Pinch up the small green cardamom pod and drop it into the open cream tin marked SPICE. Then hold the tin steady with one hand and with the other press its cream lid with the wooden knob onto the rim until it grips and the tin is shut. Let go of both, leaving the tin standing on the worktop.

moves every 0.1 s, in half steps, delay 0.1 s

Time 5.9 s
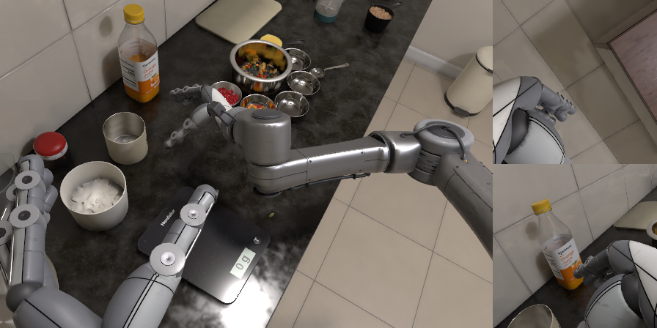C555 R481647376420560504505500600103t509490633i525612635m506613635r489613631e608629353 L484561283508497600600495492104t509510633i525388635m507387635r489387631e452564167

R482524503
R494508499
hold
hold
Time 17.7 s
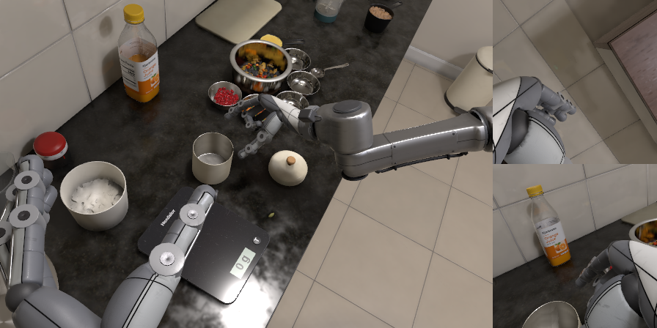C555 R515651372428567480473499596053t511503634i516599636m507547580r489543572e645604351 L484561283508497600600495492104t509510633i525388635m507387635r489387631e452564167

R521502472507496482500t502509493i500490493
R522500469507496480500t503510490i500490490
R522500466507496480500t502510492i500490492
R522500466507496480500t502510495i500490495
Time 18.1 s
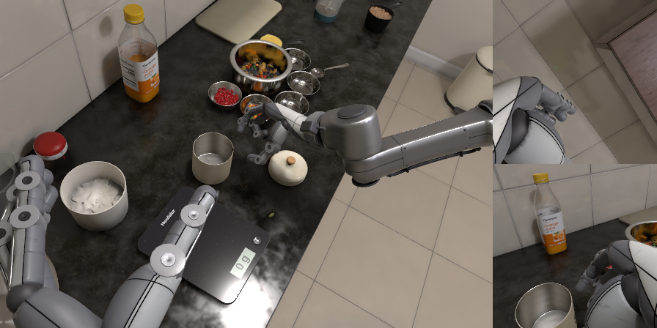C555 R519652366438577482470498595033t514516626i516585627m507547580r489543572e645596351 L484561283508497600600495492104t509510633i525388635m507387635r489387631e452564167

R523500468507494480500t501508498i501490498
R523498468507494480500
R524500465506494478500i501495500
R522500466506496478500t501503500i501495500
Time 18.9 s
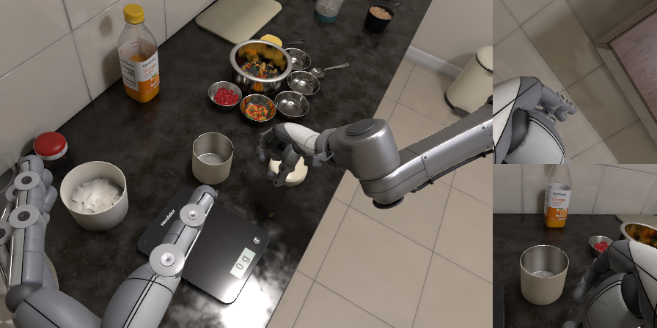C555 R530655354464593488462497593013t516529622i518570623m507547580r489543572e644587352 L484561283508497600600495492104t509510633i525388635m507387635r489387631e452564167

R521506467507496480500t500501500i499500500r500501500e484504509
R514506472507496482500t500503499i500498499r500500499e482518509
R504504472505494486500t500501500i500502500r500500501e492592503
R499502476504494489500t500501500e500686487
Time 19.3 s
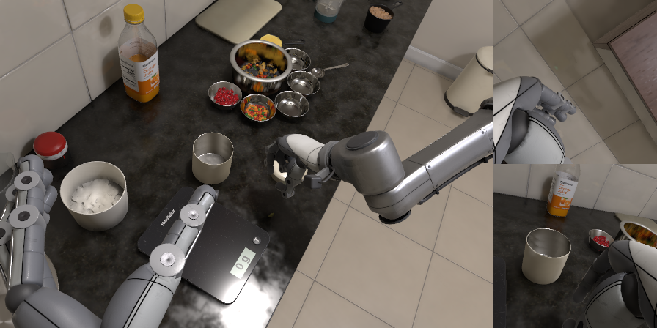C555 R534656348477597493459497591010t517531622i518569623m507547580r489544571e641589353 L484561283508497600600495492104t509510633i525388635m507387635r489387631e452564167

R499498481507494492500i500501501e483750460
R510502490504500492500e460768425
R522510493500504490500e445730409
R521510492503504490500e442660421
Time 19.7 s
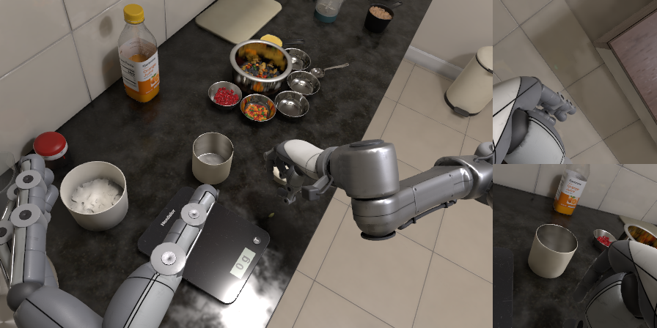C555 R535657345482598494457498590010t517532622i518570624m507547580r489543572e638633345 L484561284508497600600495492104t509510633i525388635m507387635r489387631e452564167

R513508488504500492500e441608437
R510508483504498489500e434588442
R513512480505498484500e432578441
R512516479507498482500e453546463
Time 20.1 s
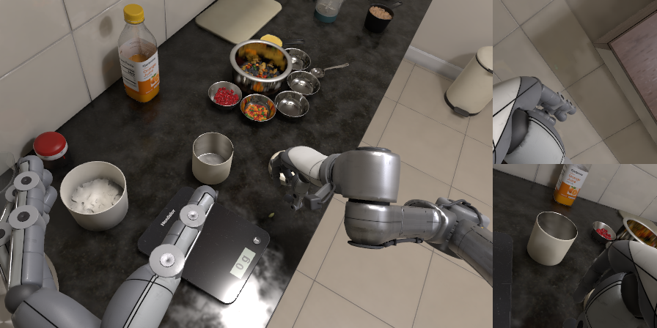C555 R539659343489599496456499590010t517532622i518570624m507547580r489543572e628660330 L484561283508497600600495492104t509510633i525388635m507387635r489387631e452564167

R510518483506498485500e486508495
R509518488504498489500e506492508
R509518488504500492500e506498501
R506512491502500496500e502502496
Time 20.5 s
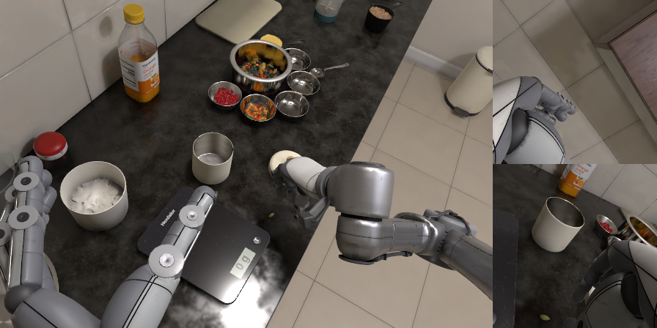C555 R541663340498600499455500589010t517532622i518570624m507547580r489543572e624665326 L484561283508497600600495492104t509510633i525388635m507387635r489387631e452564167

Re499502498
hold
R500498497
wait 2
R493506500500492500500
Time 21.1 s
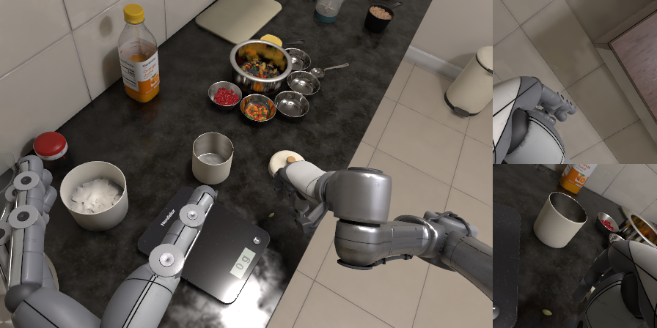C555 R541665340500600500455500589010t517532622i518570624m507547580r489543572e624666325 L484561283508497600600495492104t509510633i525388635m507387635r489387631e452564167

R484516505500486500500
R482528506500482500500
R486536505500478500500
R493540500500478500500
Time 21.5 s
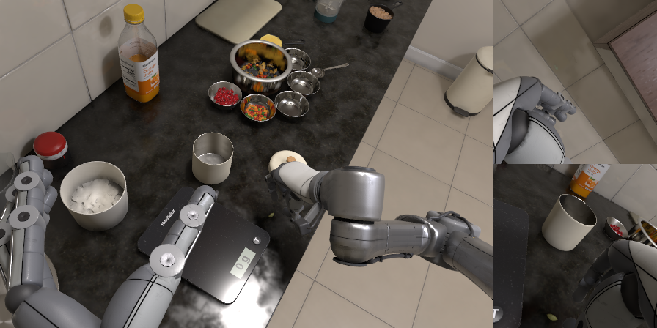C555 R538668341500600500447500585010t517532622i518570624m507547580r489543572e626665325 L484561283508497600600495492104t509510633i525388635m507387635r489387631e452564167

R499538498500482500500
R500534497
R502528499
R500522497501500502500
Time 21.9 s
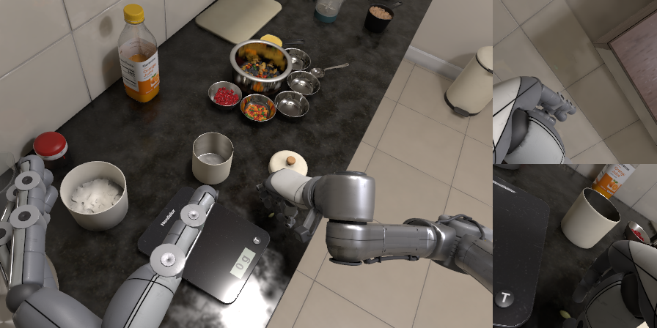C555 R537676341501600500437501578010t517532622i518570624m507547580r489543572e632665323 L484561283508497600600495492104t509510633i525388635m507387635r489387631e452564167

R500516497
R500508497
hold
R502502496
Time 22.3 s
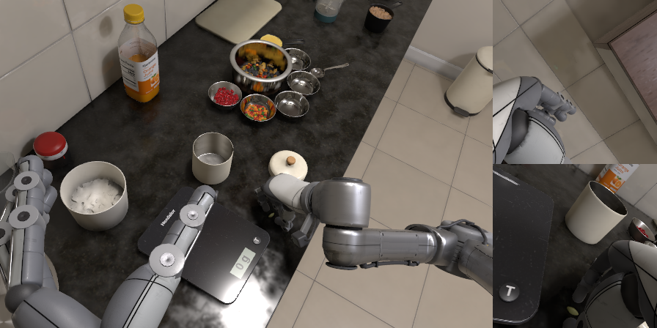C555 R537680341500600500437500578010t517532622i518569623m507547580r489543572e634667321 L484561283508497600600495492104t509510633i525388635m507387635r489387631e452564167

hold
Rt500501500i500499500
Rt501504500i500496500
hold
Rt501504500i501496500
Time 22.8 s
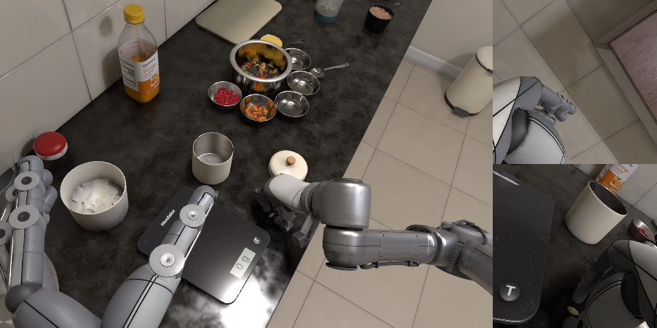C555 R537680341500600500437500578007t517534622i518568623m507547580r489543572e634667321 L484561283508497600600495492104t509510633i525388635m507387635r489387631e452564167

Rt501504500i501496501
Rt500504500i500496501
Rt501504500i500496501
Rt501504500i500496500
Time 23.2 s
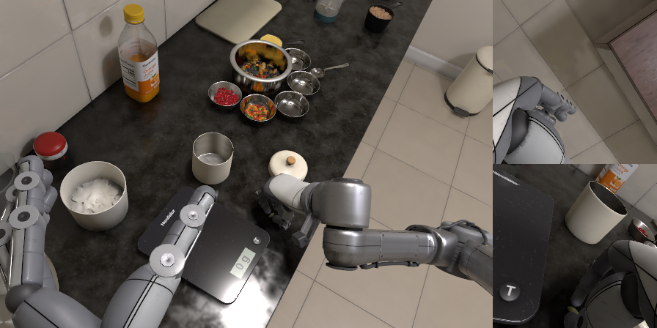C555 R537680341500600500437500578000t518538622i519563623m507547580r489543572e634667321 L484561283508497600600495492104t509510633i525388635m507387635r489387631e452564167

Rt501504500i501496500
Rt501504500i501496500
Rt500504501i500496501
Rt500501500i499500500r500500499
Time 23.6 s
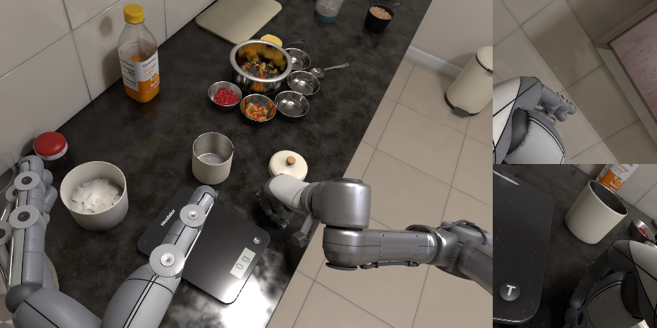C555 R537680341500600500437500578000t518542622i520559623m507547580r489543572e634667321 L484561283508497600600495492104t509510633i525388635m507387635r489387631e452564167

Rt500503498i500498498m500500499r500500498
Rt500504498i500497498m500500497r500500497
Rt501505498i501496498m500500496r500500497
R502496499i501495498r500500497
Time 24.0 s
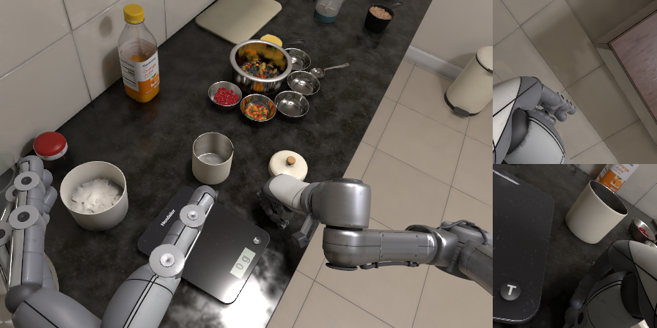C555 R537680341500600500437500578000t518543622i519559623m507547578r489543569e634667321 L484561283508497600600495492104t509510633i525388635m507387635r489387631e452564167

R502494499t500506498m500500497r500500497
R502486499t500506498m500500497r500500497
R502478496
R500468497t500506498m500500497r500501497
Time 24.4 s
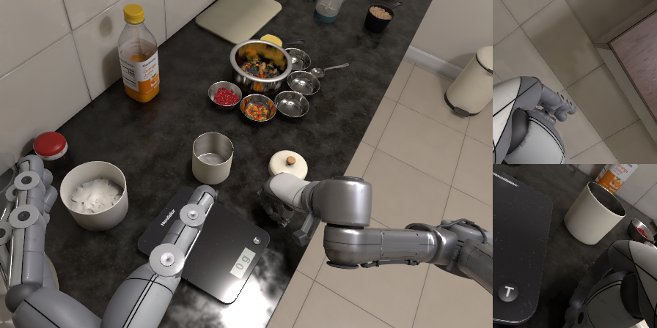C555 R537678341500600500437500578000t518543622i520559623m507547574r489544566e633666321 L484561283508497600600495492104t509510633i525388635m507387635r489387631e452564167

R500466497
R500476497t500506497m500500497r500501497
Rt500505497m500500497r500501497
hold
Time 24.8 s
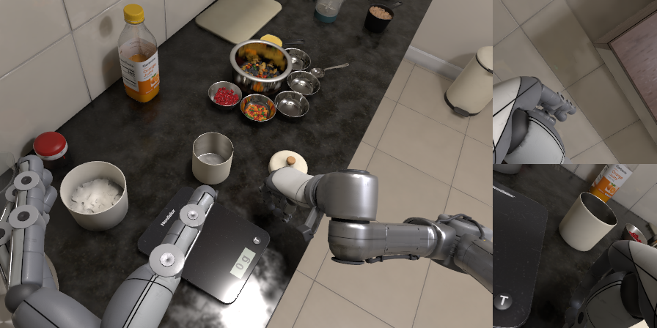C555 R537673341500600500437500578000t518543622i520559623m507547571r489545563e631665323 L484561283508497600600495492104t509510633i525388635m507387635r489387631e452564167

Rt500506498m500501498r500501498
hold
hold
R499498498
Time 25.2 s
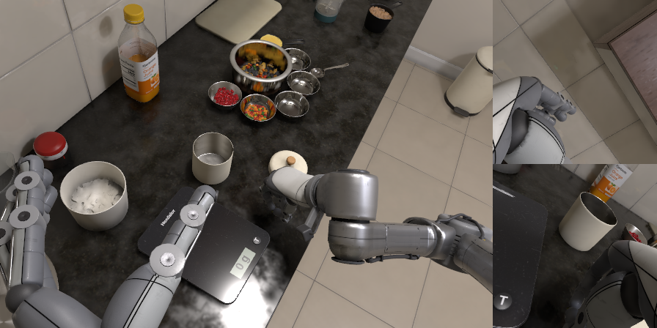C555 R537673341500600500437500578000t518543622i520559623m507548568r489546560e631665324 L484561283508497600600495492104t509510633i525388635m507387635r489387631e452564167

hold
hold
hold
R499482498499506506500
R497466502498514514500
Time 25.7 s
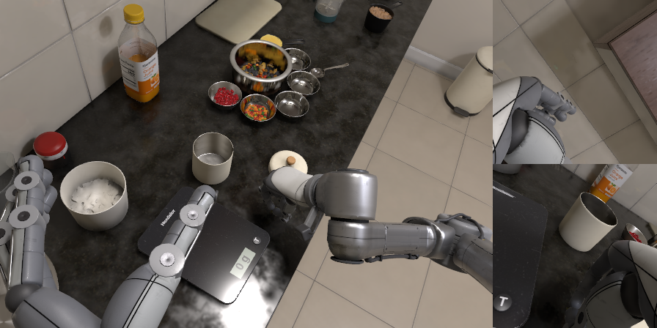C555 R537673341500600500437500578000t518543623i520559623m507548568r489546560e631665324 L484561283508497600600495492104t509510633i525388635m507387635r489387631e452564167

R492456506496518518500
R490452510495522521500
R484450515495524524500e470508500
R479452518495526524500
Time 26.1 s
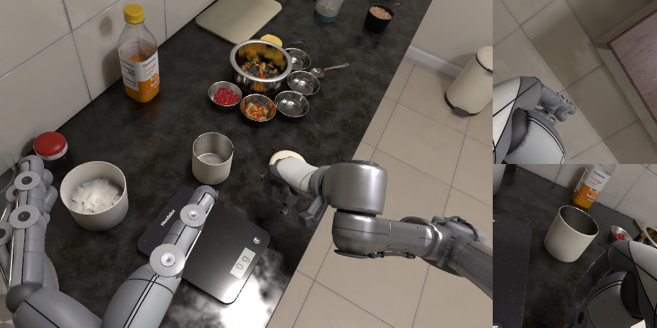C555 R535665343488599498447496585000t518543623i520559623m507548568r489546560e627667323 L484561283508497600600495492104t509510633i525388635m507387635r489387631e452564167

R475456523495526524500
R469462525496526525500
R464468529496526525500
R461476531495526526500
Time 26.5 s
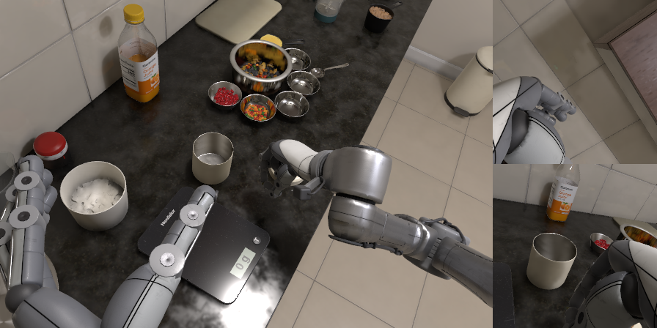C555 R529656348470595497466492594000t518543623i520559623m507548568r489546560e619669322 L484561283508497600600495492104t509510633i525388635m507387635r489387631e452564167

R459482533495526526500
R459488533496526525500
R459494533496528525500
R457498532496528525500t500506497i501495498m500501499r500501500e459514478
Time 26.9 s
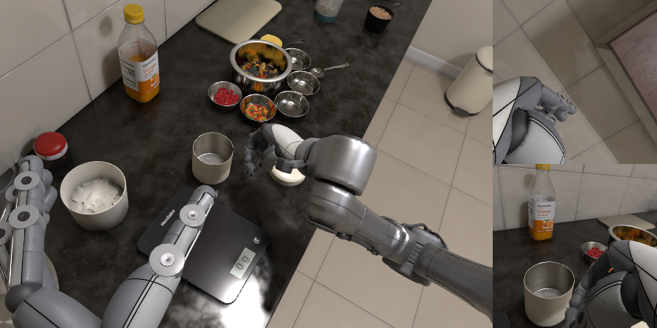C555 R520652355453588500485492599000t518543623i520559623m507548568r489546560e609672319 L484561283508497600600495492104t509510633i525388635m507387635r489387631e452564167

R457504532496528525500e461514477
R459508533496526525500
R461512529498524524500
R466514525498522521500
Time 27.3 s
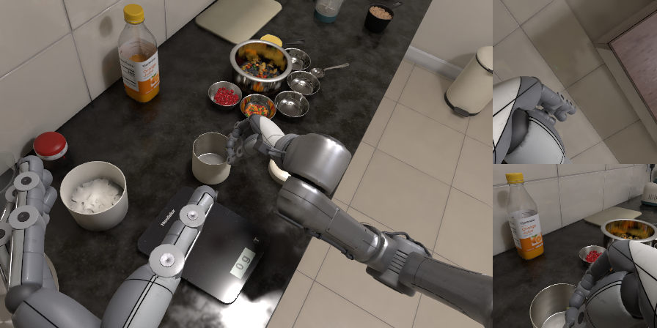C555 R510653363439579507506496600000t518543622i520559623m507549567r489547560e600675314 L484561283508497600600495492104t509510633i525388635m507387635r489387631e452564167

R471518521498518517500
R478518517500512513500
R489512508500506507500
hold
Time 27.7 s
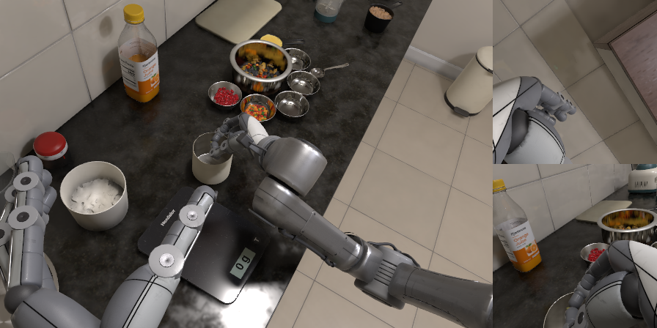C555 R503656368431571513519500598000t518543622i520559623m507549567r489547560e595678309 L484561283508497600600495492104t509510633i525388635m507387635r489387631e452564167

R502498499
hold
Rt500504498i500497499 L500502500
Rt500501500i500499500 L501522514497506502500
